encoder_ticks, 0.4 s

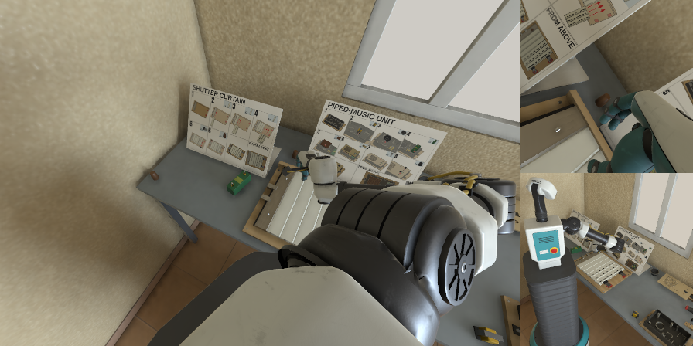R joints -44 59 110 -8 -48 91, 299 -502 880, 7 -11 -99, 79 -60 12, 50, tips 15 14 125, 24 79 126, 6 79 125, -10 40 66, -21 39 60. Torso joints 449. Base. Head -42 54. Camera 50 -57 1542, 43 -39 -81, -67 -74 0
1550,2718,3301,1952,1499,3085,50,15,14,125,24,79,126,6,79,125,-10,40,66,-21,39,60,449,0,0,2048,1571,2663

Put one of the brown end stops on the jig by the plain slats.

1547,2720,3300,1948,1502,3092,50,15,15,125,24,79,126,6,78,125,-10,40,66,-21,39,60,449,14,-5,2066,1571,2663
